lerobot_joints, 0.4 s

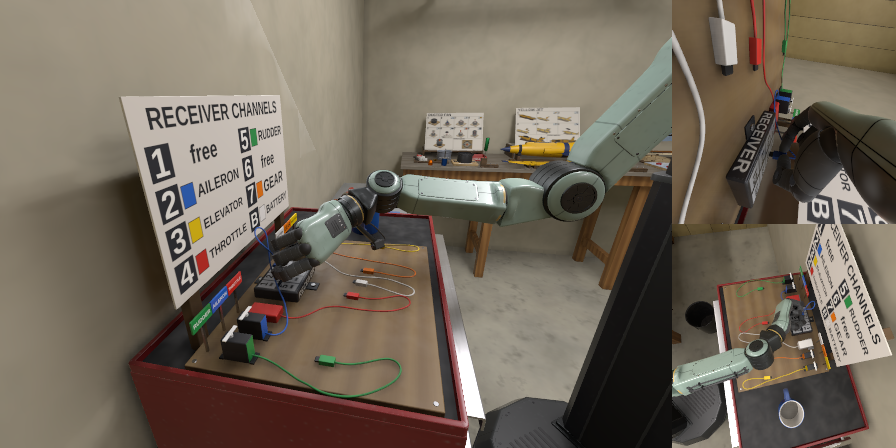R joints 28 28 68 57 -44 -129, 813 -254 49, 77 -43 -47, 53 84 10, 0, tips 22 43 129, 27 67 132, 8 55 75, -14 52 67. Torso joints 769. Camera 888 269 345, -33 -86 -38, -93 37 -2
{"j1.pos": 28.1, "j2.pos": 27.5, "j3.pos": 67.6, "j4.pos": 56.9, "j5.pos": -44.3, "j6.pos": -128.8, "grip.pos": 0, "thumb_x.pos": 22.1, "thumb_y.pos": 42.9, "thumb_z.pos": 128.9, "index_x.pos": 27.5, "index_y.pos": 67.1, "index_z.pos": 132.1, "middle_x.pos": 8.1, "middle_y.pos": 54.6, "middle_z.pos": 75.3, "ring_x.pos": -13.9, "ring_y.pos": 52.4, "ring_z.pos": 67.2, "t1.pos": 769.0}

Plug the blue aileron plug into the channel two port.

{"j1.pos": 28.0, "j2.pos": 27.8, "j3.pos": 66.5, "j4.pos": 57.6, "j5.pos": -43.8, "j6.pos": -129.8, "grip.pos": 0, "thumb_x.pos": 23.8, "thumb_y.pos": 53.5, "thumb_z.pos": 123.8, "index_x.pos": 27.3, "index_y.pos": 55.9, "index_z.pos": 125.5, "middle_x.pos": 8.1, "middle_y.pos": 54.6, "middle_z.pos": 75.4, "ring_x.pos": -13.9, "ring_y.pos": 52.6, "ring_z.pos": 66.7, "t1.pos": 769.0}
